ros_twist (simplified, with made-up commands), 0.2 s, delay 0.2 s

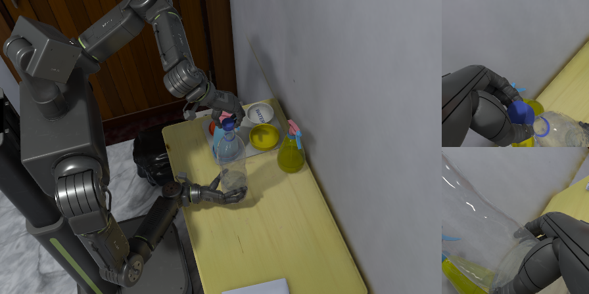R 463 -74 803, 92 39 2, 39 -92 4, 77, tips 14 -8 103, 18 84 106, 3 78 106, -11 78 103, -23 78 90. L 463 -75 1093, 1 0 -100, -98 18 -1, 27, tips 12 -17 104, 18 -56 105, 3 -56 105, -11 -50 102, -23 -52 92. Base. Camera 316 -849 2083, 9 58 -81, 96 -26 -8

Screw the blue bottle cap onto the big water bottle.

right_twist: {linear: {x: 0.000, y: 0.000, z: 0.000}, angular: {x: 0.00, y: 0.00, z: 0.00}}
right_gripper: {position: 0.061}
right_thumb: {thumb_x: 0.000, thumb_y: 0.000, thumb_z: 0.000}
right_index: {index_x: 0.000, index_y: 0.000, index_z: 0.000}
right_middle: {middle_x: 0.000, middle_y: 0.000, middle_z: 0.000}
right_ring: {ring_x: 0.000, ring_y: 0.000, ring_z: 0.000}
right_little: {little_x: 0.000, little_y: 0.000, little_z: 0.000}
left_twist: {linear: {x: 0.000, y: 0.000, z: 0.000}, angular: {x: 0.00, y: 0.00, z: 0.00}}
left_gripper: {position: 0.012}
left_thumb: {thumb_x: 0.000, thumb_y: 0.000, thumb_z: 0.000}
left_index: {index_x: 0.000, index_y: 0.000, index_z: 0.000}
left_middle: {middle_x: 0.000, middle_y: 0.000, middle_z: 0.000}
left_ring: {ring_x: 0.000, ring_y: 0.000, ring_z: 0.000}
left_little: {little_x: 0.000, little_y: 0.000, little_z: 0.000}
cmd_vel: {linear: {x: 0.000, y: 0.000}, angular: {z: 0.00}}
